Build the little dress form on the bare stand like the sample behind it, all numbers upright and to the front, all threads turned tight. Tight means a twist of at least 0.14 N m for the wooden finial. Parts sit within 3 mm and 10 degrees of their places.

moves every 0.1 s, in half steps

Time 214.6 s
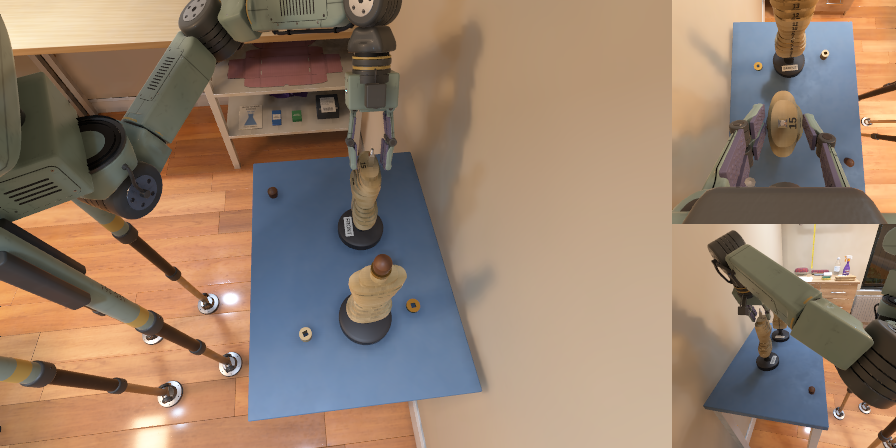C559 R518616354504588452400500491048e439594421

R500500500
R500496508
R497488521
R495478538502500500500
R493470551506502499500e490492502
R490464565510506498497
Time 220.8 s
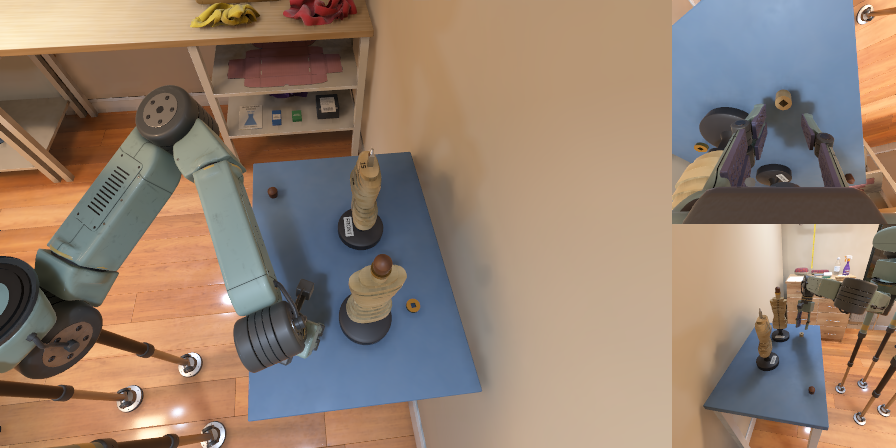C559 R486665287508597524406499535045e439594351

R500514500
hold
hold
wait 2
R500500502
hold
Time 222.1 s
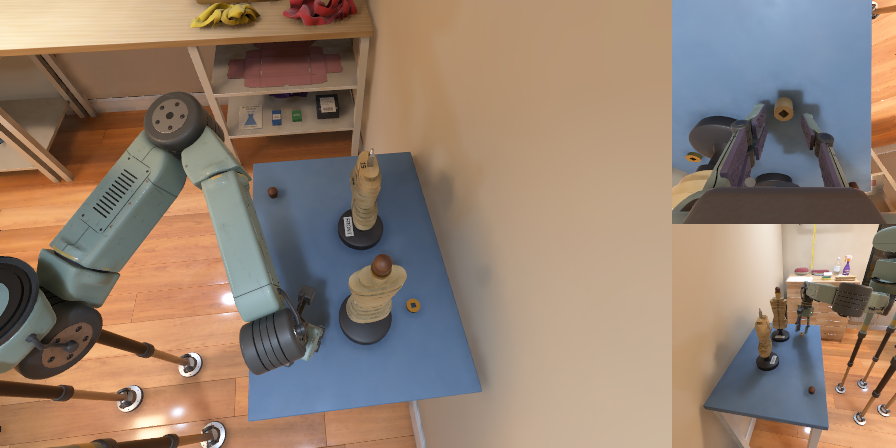C559 R486673287509596525406499535045e441597351

R500528500
R500520500
R500510500
hold
hold
R500500500500502500475
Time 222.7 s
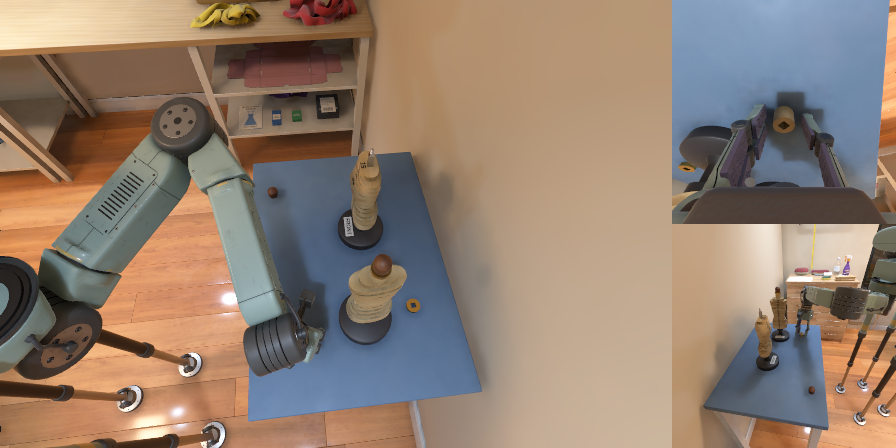C559 R486677287509596525406500535045e442599351

hold
hold
hold
hold
hold
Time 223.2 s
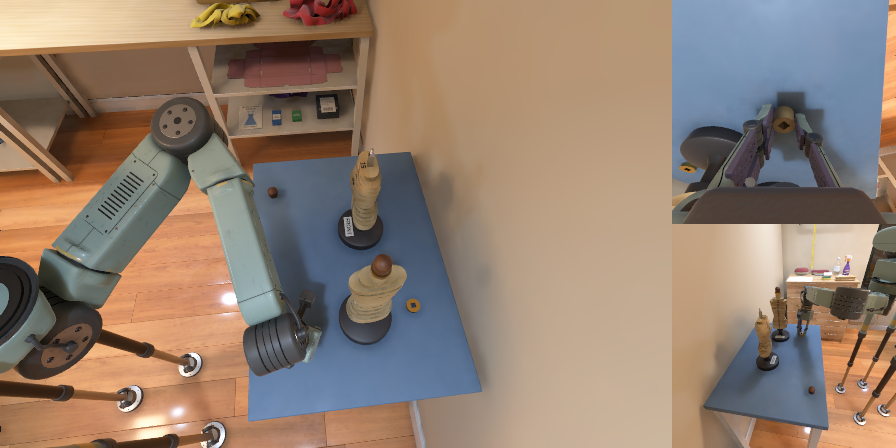C559 R486677287509596525406500535026e442599351

hold
hold
hold
hold
R500480502
R503460503
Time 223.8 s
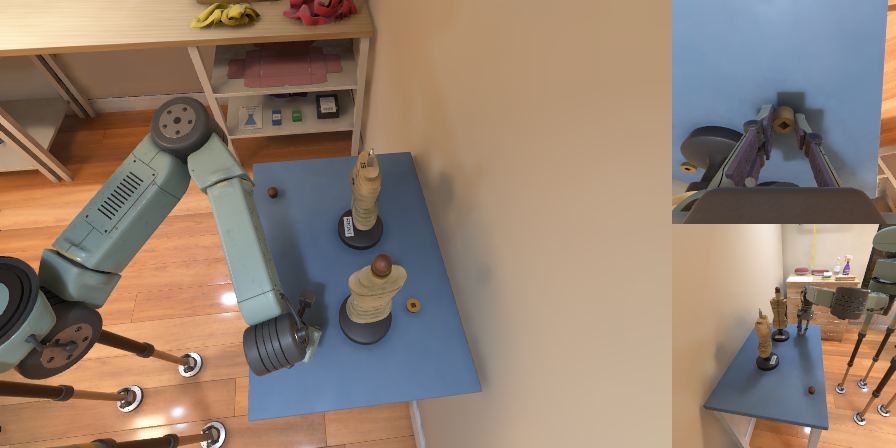C559 R486676287509596525407500536025e441599351

R505438511500508500500
R509424520500518500500e463478516
R517412533500530500500
R522404544500542500500
R526406551500552500500
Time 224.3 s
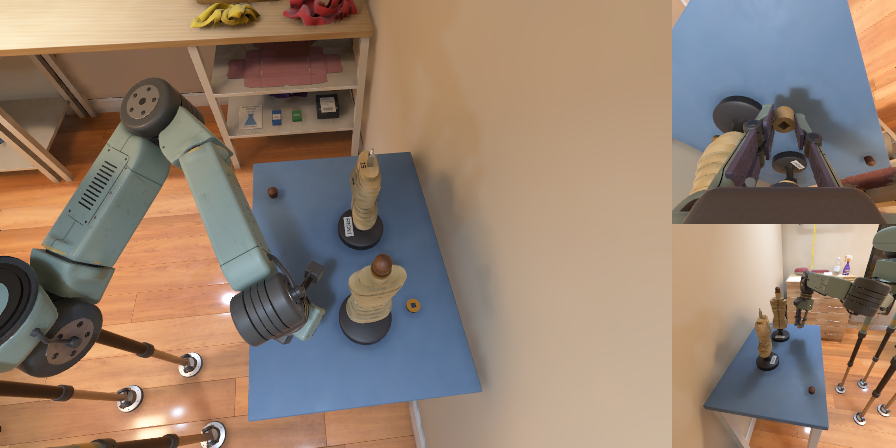C559 R489655294514597522416500554025e430593355

R527406557500558500500
R531410562500564500500
R530416560500566500500
R530418560502568500500e472524518
R530418560502568500500e483524513
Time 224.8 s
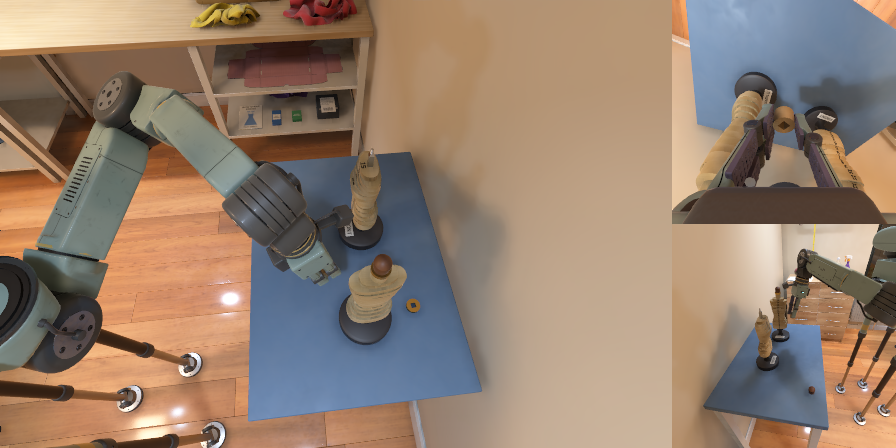C559 R497632309524597510459501591025e418596362

R530420560500568500500e489514507
R530418560500568500500e487486499
R530418560502568500500e497478495
R531420562502566500500
R534426570500564500500e521480486
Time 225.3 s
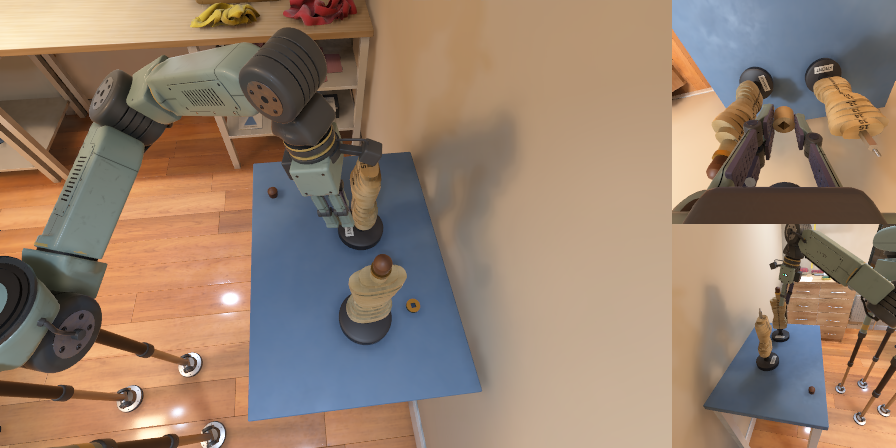C559 R504610325526597495518501598025e417595361

R536434577500562500500e524468479
R538448585502556500500
R540468585501546498500
R539486579501536498500
R533498566502524500500
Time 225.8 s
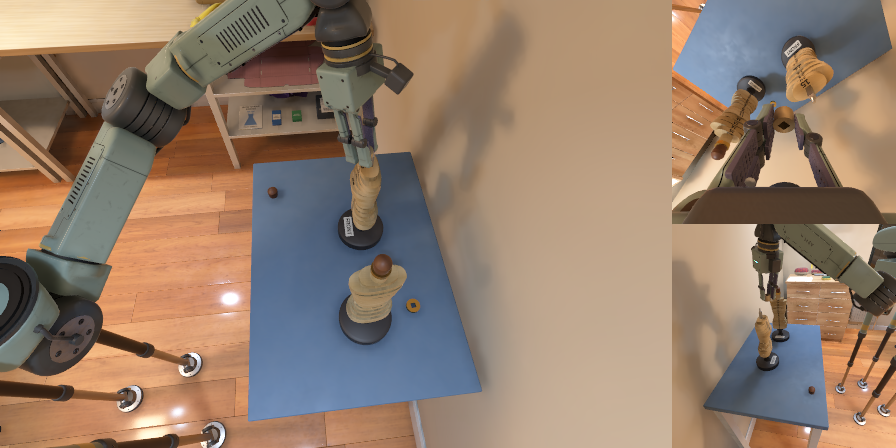C559 R514598346521596483560501580025e427590356

R525502549504512499500
R517504535
R509504518502500500500
R503502505
hold
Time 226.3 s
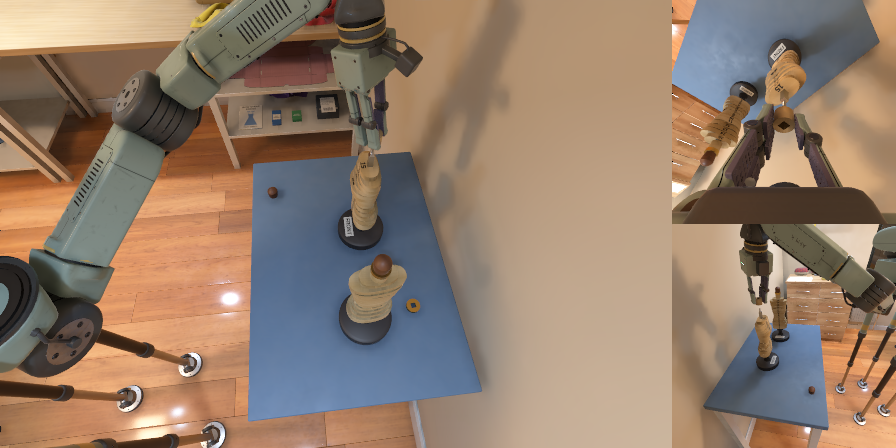C559 R518599354520596483564500576025e431589354

hold
R500512500
R500522498
R500526500
R500522500
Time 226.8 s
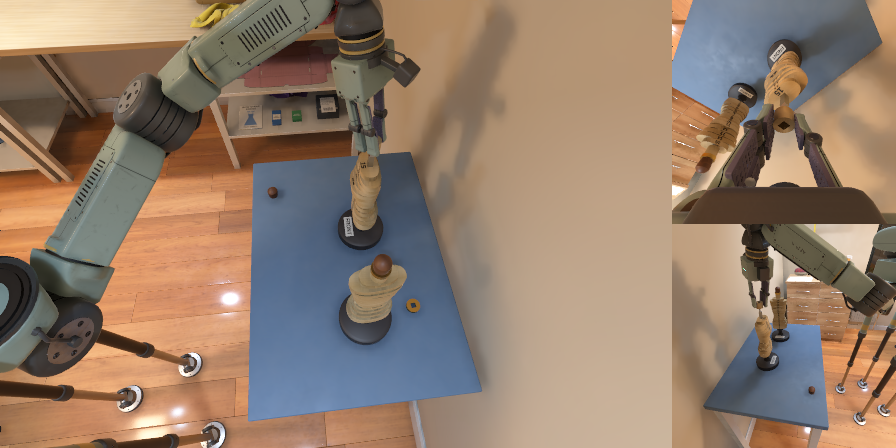C559 R518603354520596483564500577025e430592355

R500520500
R500520500
R500520500
R500520500e487498505
R500526500e483494506
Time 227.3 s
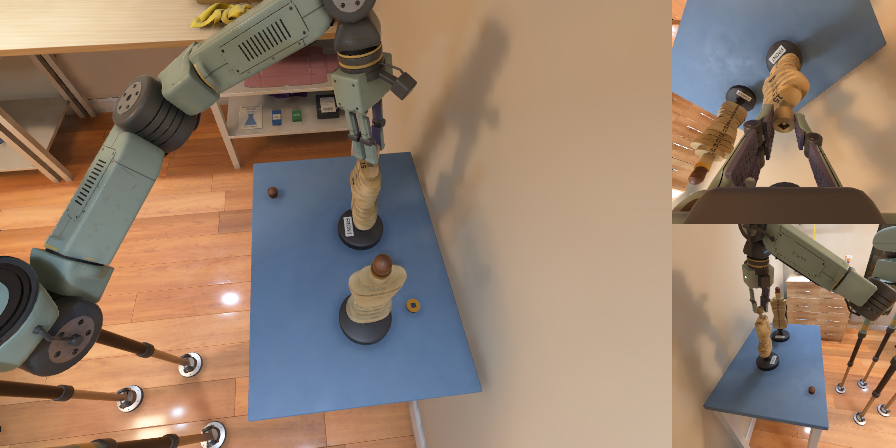C559 R518608354520597483564500577025e428594357

R500532498
R500530500
R502522500
hold
R500504498
